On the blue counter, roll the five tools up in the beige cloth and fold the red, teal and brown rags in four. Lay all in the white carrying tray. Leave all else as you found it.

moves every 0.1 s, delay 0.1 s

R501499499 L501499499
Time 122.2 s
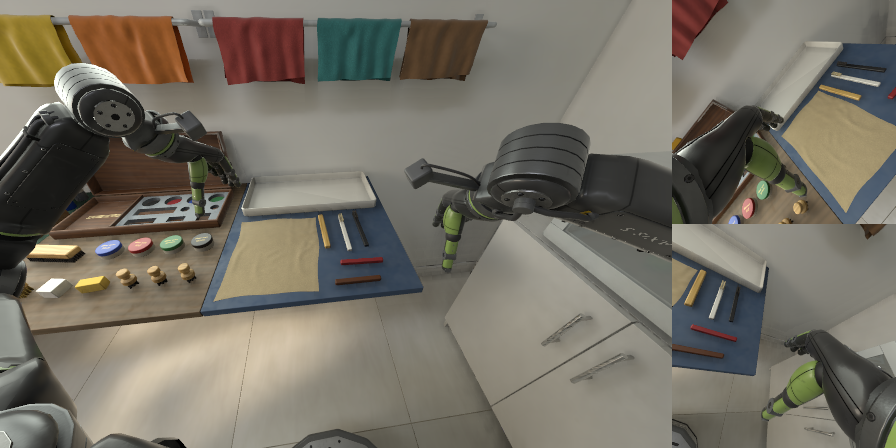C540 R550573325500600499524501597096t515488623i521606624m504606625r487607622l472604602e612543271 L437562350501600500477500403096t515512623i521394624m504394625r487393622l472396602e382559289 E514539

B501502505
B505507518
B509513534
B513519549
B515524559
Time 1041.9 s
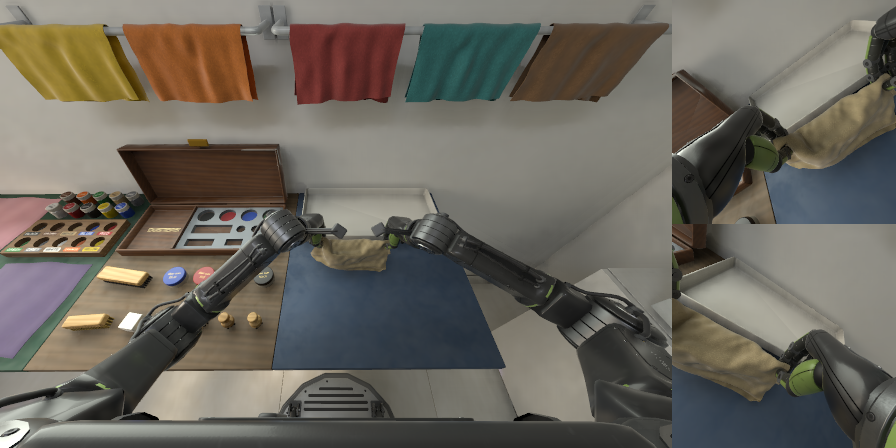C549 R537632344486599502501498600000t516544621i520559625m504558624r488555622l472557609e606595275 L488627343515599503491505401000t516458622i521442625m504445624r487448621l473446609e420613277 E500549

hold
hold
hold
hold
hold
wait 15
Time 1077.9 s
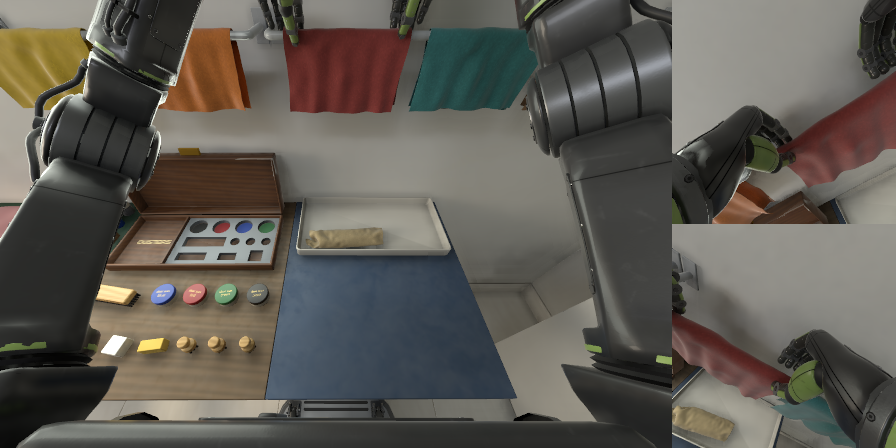C549 R529518387484599506494494600029t515524625i521569626m504569625r487569622l473571610e561520306 L480518383512593534495535406013t515468626i522440627m504439627r487442621l472448610e430535309 E500549

R500501497t501507499i500495499m500499500r500493500l500494500
R500501496t500506500m500495500r500496500l500496500
R500500495i500497500
R500499494t500505499i500498500m500499500r500497500l500497500
R500499494t500505499i500497500m500496500r500498500l500498500
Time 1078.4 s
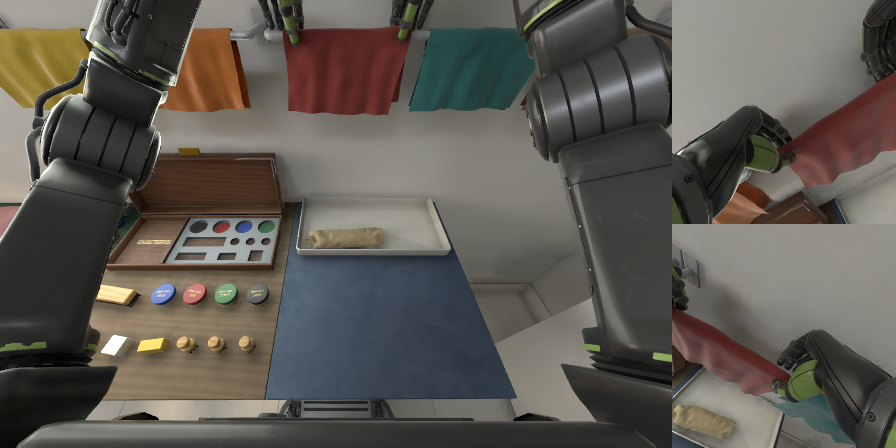C549 R529519386484599505494494600021t515528625i521564625m504565625r487564622l473566610e562522307 L480518383512593534495535406013t515468626i522440627m504439627r487442621l472448610e430535310 E500549

R500499495t500505499i500498500m500498500r500495500l500495500
Rt500502500i500498500m500497500r500499500l500500499
Rt500503499i500497499r500496500l500496500
Rt501507498i500494498m500497499l500497500
Rt501511497i500492498m500496498r500496500
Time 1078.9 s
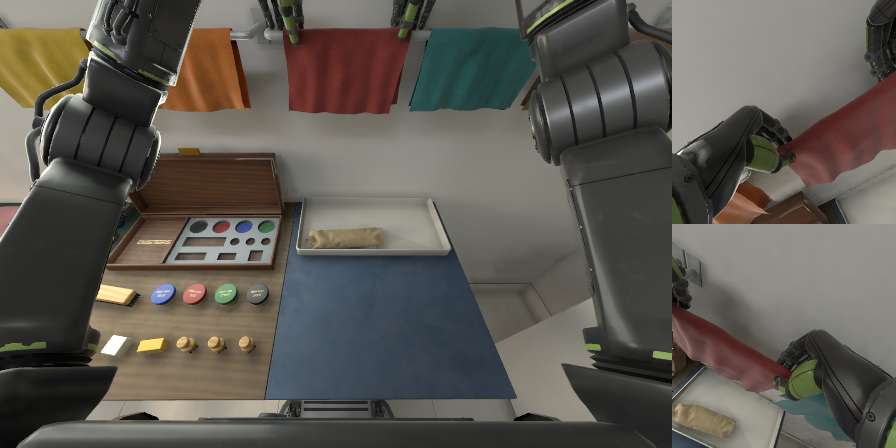C549 R529519385484599506494494600015t515533624i521563626m504563626r487560622l472562609e564523307 L480518383512593534495535406013t515468626i522440627m504440627r487442621l472448610e430535309 E500549

Rr501497499
Rr501496499
Rl500499500
hold
R500500497
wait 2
R500499497 L500499498
R500498497 L500498498
R500497497 L500497497
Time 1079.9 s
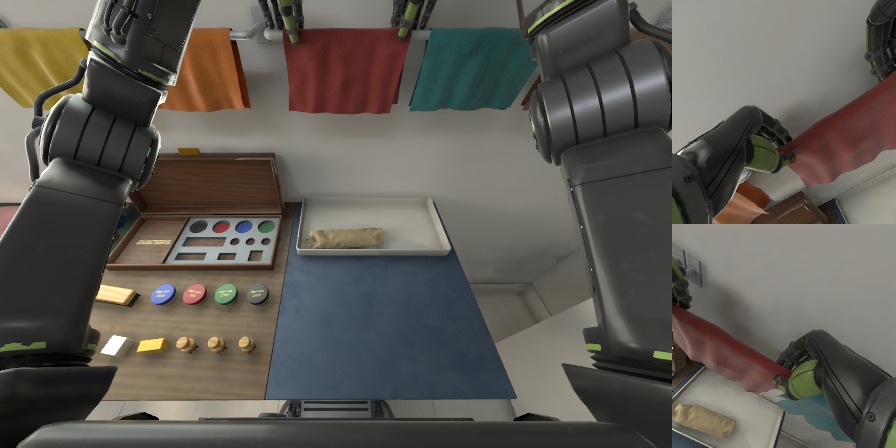C549 R529519385484599505494494600014t515534624i521562626m503562625r487559623l472558609e564523307 L480517383512593534495534406013t515468626i522440627m504440627r487442621l472448610e430535309 E500549

R500497497 L500496497
R500497497
R500497497 L500495496t501482494
L500495496m500507497
R500499497t500503499i500496499m501498500
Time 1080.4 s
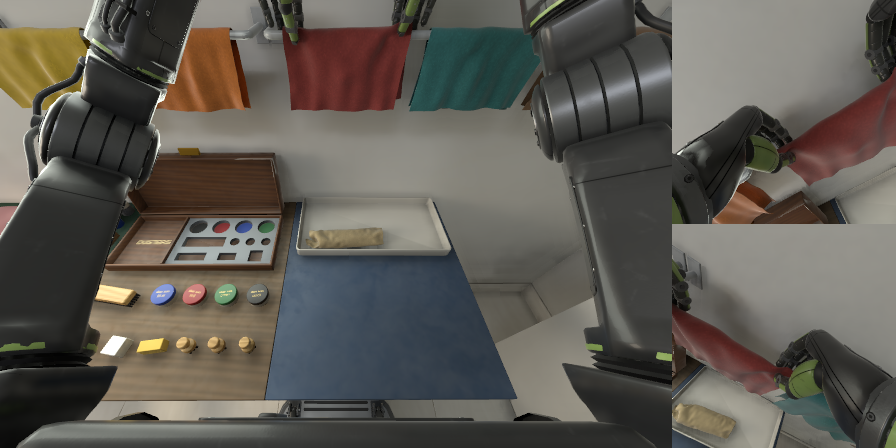C549 R529517384484599506494493600007t516538623i521560625m504561624r488557622l472558609e563522306 L480517383512593534495534406013t515467626i522440627m504440627r487443621l472448610e431535309 E500549

R500499498 L500498498t501486496i499510497m501506498
Rl500499500
R499500499 L500502500t501491497
Rt500501500 L500501499i499508497m500504498
R500499498
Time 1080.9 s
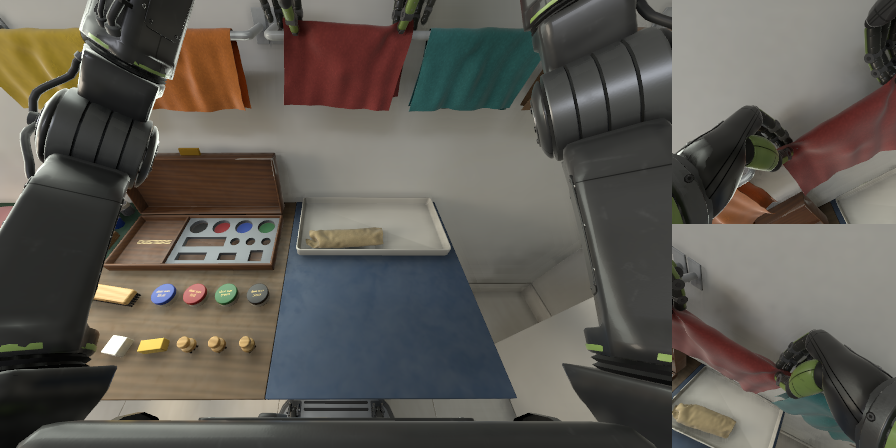C549 R529517385484599506494494600004t516540622i521558625m504560625r488556622l472557609e562521306 L480515382512593534495535406002t516459624i521443626m504442626r487444621l472448610e431534309 E500549

R500498498 L499501499
Ri499498500m500499500
R500498498t500503499i499497499m500498499 L499500499
R500498498t500504499r500499500l500499500
R500498498t500505499i500496499m500498500
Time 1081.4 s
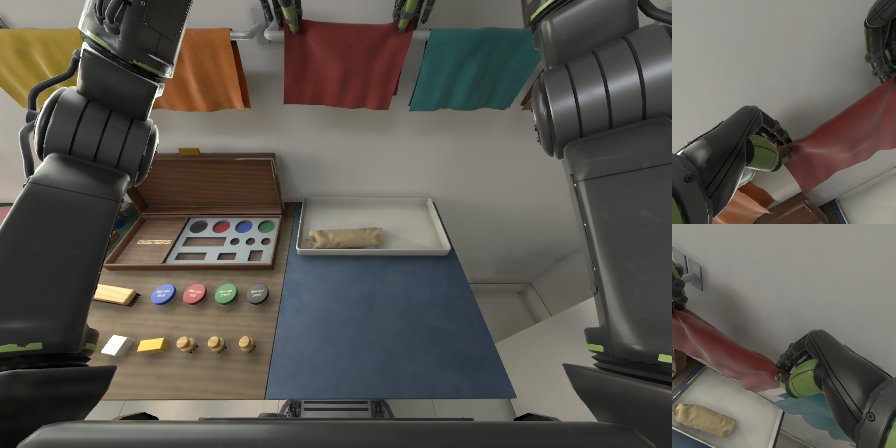C549 R529516385484599505494494600002t516541622i520556624m504559624r488555622l472557609e562521306 L480515382512593534495535406000t516459623i521444626m504444625r487444621l472448610e431533309 E500549

R500498498m500498500 L499500498
Rt500505499r500499499 L499499498
R500498498t500506498i500496499m500497499l500499500
Ri500495498l500498500 L500498498
R500497498
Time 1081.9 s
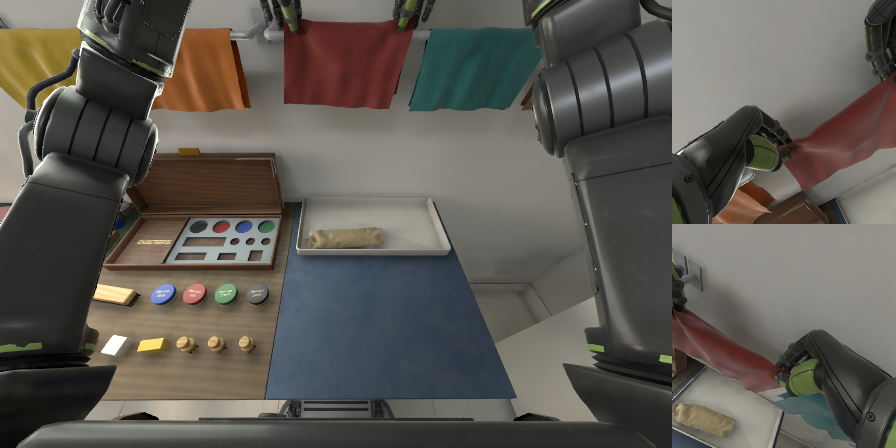C549 R529516385484599505494494600001t516541623i521556625m504558625r488554621l472555609e562520306 L480515382512593534495535406000t516459623i520444626m504444625r487444621l472448610e431533309 E500549

R500496498r500501500 L500497498
R500496498 L500496498
R500496498t500506498 L500495497
R500495498 L500495497
R499494497 L500494497
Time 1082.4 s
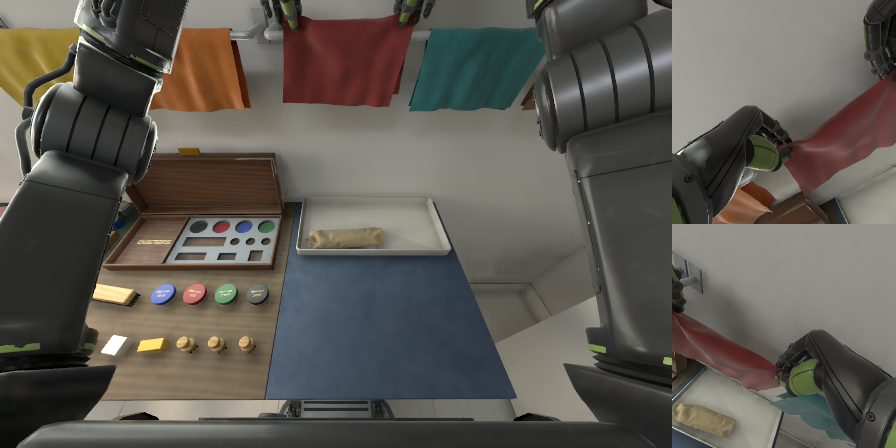C549 R529514385484599505494494600000t516541623i521556625m504558625r488555621l472554609e561519305 L480513382512593534495534406000t516459623i520444626m504444625r487444621l472448610e431532309 E500549

R499494497r500501500 L500493496
R500495498 L500494496
R500497498
hold
L500499499
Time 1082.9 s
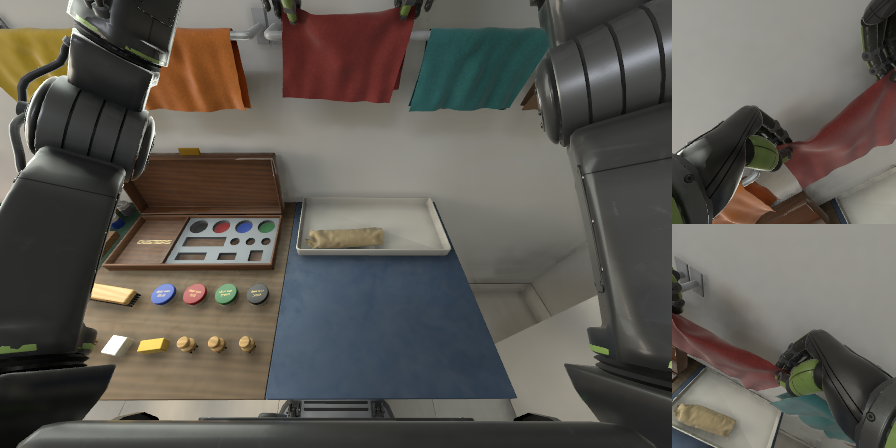C549 R529512384484599505494494600000t516541623i521556625m504558625r488556621l472554609e559516304 L480511381512593534495535406000t516459623i520444626m504444625r487444621l472448610e432531309 E500549

hold
hold
hold
hold
hold
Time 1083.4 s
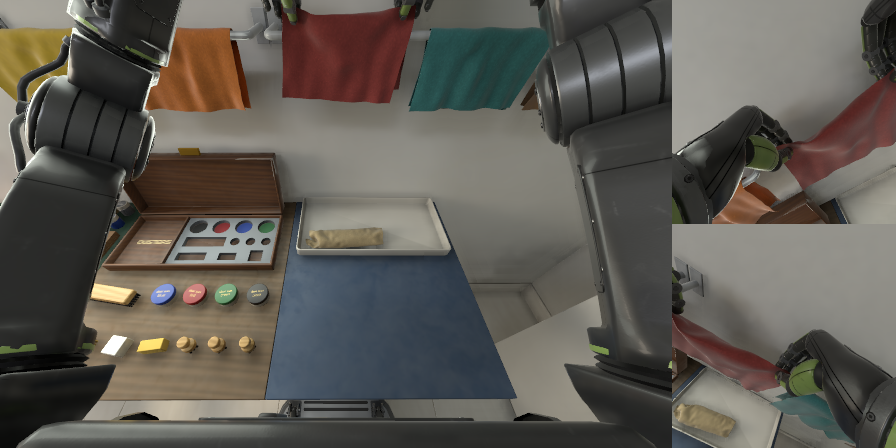C549 R529512384484599505494494600000t516541623i521556625m504558625r488556621l472554609e559516304 L480511381512593534495535406000t516459623i520444626m504444625r487444621l472448610e432531309 E500549

hold
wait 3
R500495495502500500500t500508497i499494498m500497499 L500494496501500500500t501490496i500508497
R500490491505500500500t501509497 L500490494503500500500t501489496i500509497
R501487488507500500500i500493498 L500486492504500500500m500503498
R500485487507500500500i500493498m500497499 L500483491504500500500
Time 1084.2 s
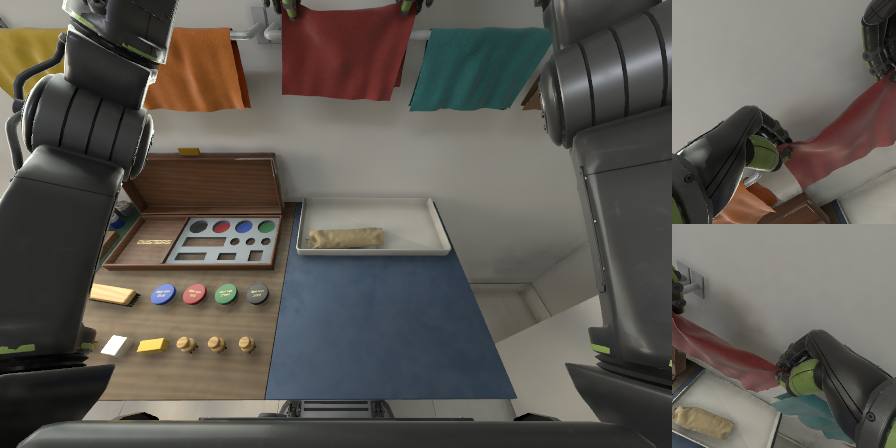C549 R529510383484598509495490599000t516542623i520556625m504557625r488556621l472554609e561517304 L480509380512593535495536407000t516459623i521444626m504444625r487444621l472448610e432530308 E500549

R500483486508500500500m500496499e515502499 L500482490504500500500
R500484485509500500500 L499483489504500500500m500503499
R500485484508500500500t501510496i499493497l500499500 L499484489504500500500t501489496
R499487484507500500500 L500486488503500500500
R499487483507500500500i500492497 L500487486503500500500
